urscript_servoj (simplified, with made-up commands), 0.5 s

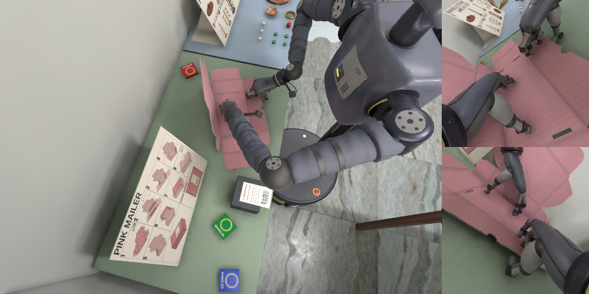R joints 7 56 -70 133 -28 -68 84, 337 -174 4, 24 1 -97, 97 8 24, 30, tips 16 16 107, 16 78 108, 6 44 74, -10 40 66, -21 39 60. L joints 76 16 -112 85 91 -27 -22, 461 -74 13, 1 -1 -100, -6 100 -1, 96, tips 15 13 122, 21 -105 124, 4 -116 123, -12 -107 122, -28 -104 102. Torso joints 694. Base. Camera 546 470 973, -3 -38 -92, -100 6 1
right: servoj([0.1201, 0.9777, -1.2197, 2.3152, -0.4850, -1.1935, 1.4668])
right: rq_move(175)
right: set_thumb([0.016, 0.016, 0.107])
right: set_index([0.016, 0.078, 0.108])
right: set_middle([0.006, 0.044, 0.074])
right: set_ring([-0.010, 0.040, 0.066])
right: set_little([-0.021, 0.039, 0.060])
left: servoj([1.3193, 0.2717, -1.9524, 1.4861, 1.5916, -0.4753, -0.3856])
left: rq_move(0)
left: set_thumb([0.015, 0.013, 0.122])
left: set_index([0.021, -0.105, 0.124])
left: set_middle([0.004, -0.116, 0.123])
left: set_ring([-0.012, -0.107, 0.122])
left: set_little([-0.028, -0.104, 0.102])
set_torso([0.694])
set_base([0.000, 0.000, 0.0000])

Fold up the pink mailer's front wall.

right: servoj([0.1487, 1.0069, -1.1760, 2.3459, -0.5740, -1.1291, 1.4772])
right: set_thumb([0.016, 0.016, 0.106])
right: set_index([0.015, 0.078, 0.108])
right: set_middle([0.006, 0.044, 0.075])
right: set_ring([-0.010, 0.040, 0.065])
left: servoj([1.2797, 0.2743, -1.9549, 1.4523, 1.6152, -0.4735, -0.4403])
left: rq_move(16)
left: set_thumb([0.017, 0.008, 0.123])
left: set_middle([0.004, -0.088, 0.127])
set_torso([0.693])
set_base([0.000, 0.000, 0.0002])
